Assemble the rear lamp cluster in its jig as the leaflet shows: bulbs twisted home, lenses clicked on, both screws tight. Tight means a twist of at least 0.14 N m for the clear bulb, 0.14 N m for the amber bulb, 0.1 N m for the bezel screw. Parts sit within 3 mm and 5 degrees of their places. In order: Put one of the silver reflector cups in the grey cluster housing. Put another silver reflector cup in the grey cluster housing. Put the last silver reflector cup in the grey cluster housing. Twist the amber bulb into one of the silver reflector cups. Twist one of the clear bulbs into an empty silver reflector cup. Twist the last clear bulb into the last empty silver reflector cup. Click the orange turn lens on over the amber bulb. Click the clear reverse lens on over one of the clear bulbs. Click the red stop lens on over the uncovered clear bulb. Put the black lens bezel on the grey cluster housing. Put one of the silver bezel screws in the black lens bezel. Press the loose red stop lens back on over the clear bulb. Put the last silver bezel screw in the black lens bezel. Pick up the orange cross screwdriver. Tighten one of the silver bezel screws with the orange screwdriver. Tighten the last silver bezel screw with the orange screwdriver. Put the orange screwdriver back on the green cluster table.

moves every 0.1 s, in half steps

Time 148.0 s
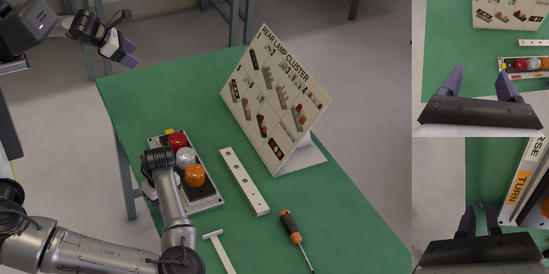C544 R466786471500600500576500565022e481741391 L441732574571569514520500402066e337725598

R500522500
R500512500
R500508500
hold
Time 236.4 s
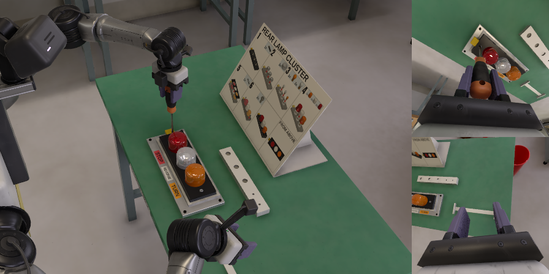C544 R515732408557569544561500420048e464722313 L470741538500600500570500428031e395702570

L500504500502616499500
L500504500502616499500e498500501
L498504501500616500500
L498504501500616500500
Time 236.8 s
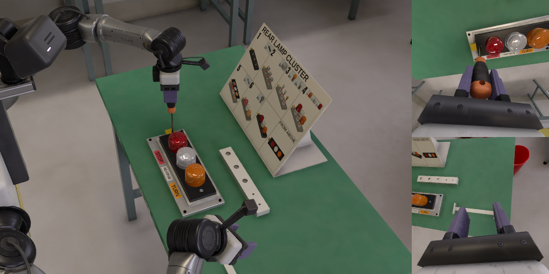C544 R515732408557569544561500420048e464723313 L470741538500600500493500400031e396703570

L498504501500616500500
L498504501500616500500
L499504503500616500500
L501504502500616500500e500500500
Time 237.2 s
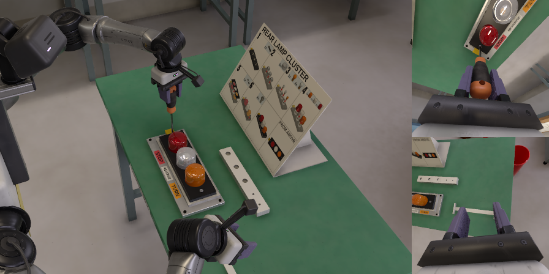C544 R515732408557569544561500420048e464723313 L470741538500600500421500438031e396704570

L501504502500616500500
L501504502500616500500
L501504502500616500500
L501504502502616499500
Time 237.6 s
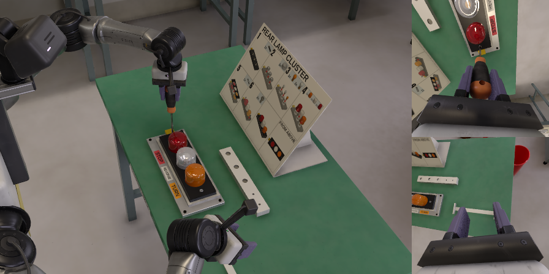C544 R515732408557569544561500420048e464722313 L470741538499600500402499517031e396705570

L500504500501616497500
L500504500500616500500
L503504501500616500500e500502500
L503504501500614500500
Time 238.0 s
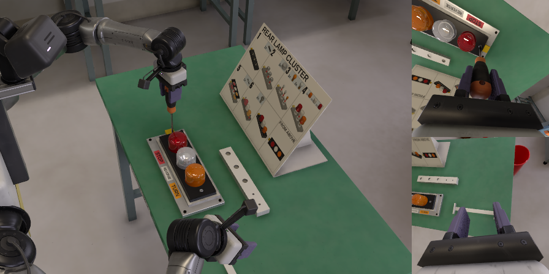C544 R515732408557569544561500420048e464722313 L470741538499600500447500585031e396706570

L500504500502596499500
L500502500501572497500
L500498500
L500494500500504500500
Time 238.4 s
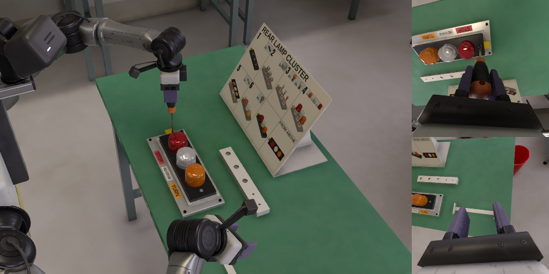C544 R515732408557569544561500420048e464722313 L470741538500600500496500600031e396706570

L500494500500472500500
L500496500500448500500
L500498500500420500500e496494501
L500498500500400500500
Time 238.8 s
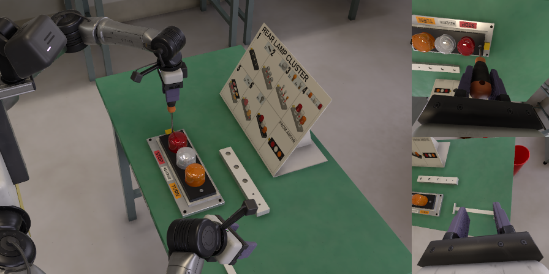C544 R515732408557569544561500420048e464722313 L470740538500600500462500592031e396705570

L500500500500390500500
L500502500500388500500
L498500501500388500500e496494501
L498500501500388500500
